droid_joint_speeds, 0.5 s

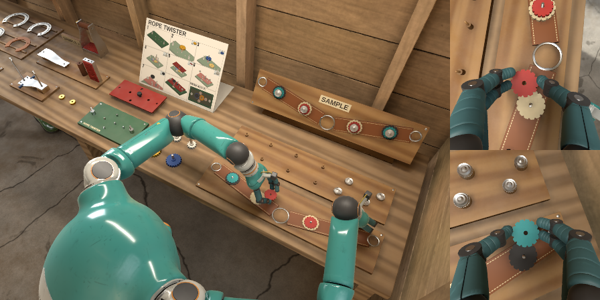R joints 94 70 -51 87 -114 76 -60, 696 -316 912, 53 -5 -85, 12 -98 13, 36, tips 0 -27 145, 12 25 146, -12 28 147. L joints 104 40 -56 105 -111 79 -70, 531 -70 912, 32 -40 -86, -88 -46 -12, 34, tips 0 26 146, 12 -22 146, -12 -27 147. Torso joints 373. Base. Camera 72 -467 1949, 34 50 -80, 80 -60 -3

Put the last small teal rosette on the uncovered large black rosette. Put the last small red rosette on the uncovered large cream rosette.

[-0.06, 0.08, 0.02, 0.14, 0.00, -0.01, 0.08, 0.74, 0.000, 0.000, 0.000, 0.000, 0.000, 0.000, 0.000, 0.000, 0.000, -0.04, 0.06, 0.02, 0.11, 0.01, 0.00, 0.02, 0.85, 0.000, 0.000, 0.000, 0.000, 0.000, 0.000, 0.000, 0.000, 0.000, 0.000, 0.000, 0.000, 0.000]
